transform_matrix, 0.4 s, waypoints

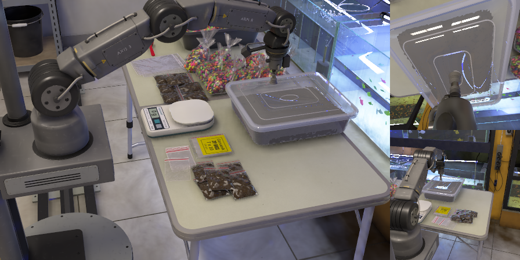R 704 74 138, 1 0 -100, 0 100 0, 40. Base. Camera 118 -1134 850, 22 80 -56, 96 -26 1
matrix: -1.000 0.001 0.009 0.704 0.001 1.000 -0.004 0.074 -0.009 -0.004 -1.000 0.138; gripper: 0.040
base: 0.000 0.000 0.000

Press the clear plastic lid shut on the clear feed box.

matrix: -1.000 0.001 0.001 0.638 0.001 1.000 -0.001 0.067 -0.001 -0.001 -1.000 0.199
